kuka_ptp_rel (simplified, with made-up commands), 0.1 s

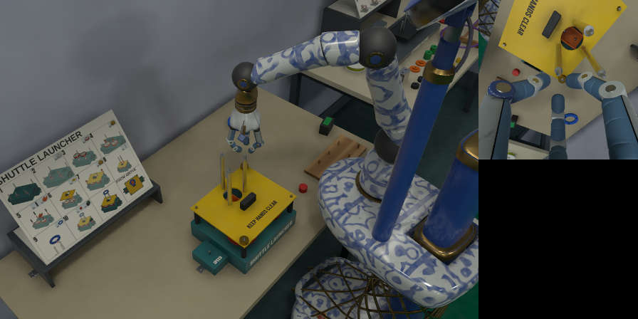R joints -65 16 -24 104 6 62 25, 360 296 1089, 2 -2 -100, 97 25 1, 23, tips 0 -20 147, 17 10 146, -17 10 147. Torso joints 586. Base. Camera -419 936 2022, 56 -44 -70, -62 -78 0

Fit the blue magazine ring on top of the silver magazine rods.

PTP_REL {A1 -0.26, A2 -0.30, A3 0.02, A4 0.27, A5 -0.21, A6 -0.07, A7 0.35}
GRIP(23.7)
SET_base({forward 11.1, left 0.0, turn_left -0.01})
